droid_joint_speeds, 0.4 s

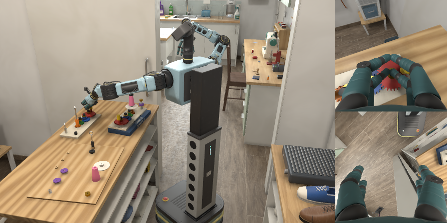R joints 137 67 -103 102 -65 116 129, 394 -330 396, 0 0 -100, 0 100 0, 112, tips 19 -66 131, 19 66 131, -19 66 131, -19 -66 131. L joints 77 67 -95 89 -133 41 -32, 628 423 98, 68 15 -72, 22 -97 0, 0, tips 19 5 131, 19 -8 130, -19 -10 131, -19 4 129. Torso joints 753. Base. Camera -1184 1294 979, 67 -61 -43, -67 -74 -1

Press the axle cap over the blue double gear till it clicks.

[0.00, 0.00, 0.00, 0.00, 0.00, 0.00, 0.00, 0.00, 0.000, 0.000, 0.000, 0.000, 0.000, 0.000, 0.000, 0.000, 0.000, 0.000, 0.000, 0.000, 0.04, 0.18, 0.04, -0.02, 0.33, 0.16, -0.22, 1.00, 0.000, 0.000, 0.000, 0.000, 0.000, 0.000, 0.000, 0.000, 0.000, 0.000, 0.000, 0.000, 0.001, 0.000, 0.000, 0.002]
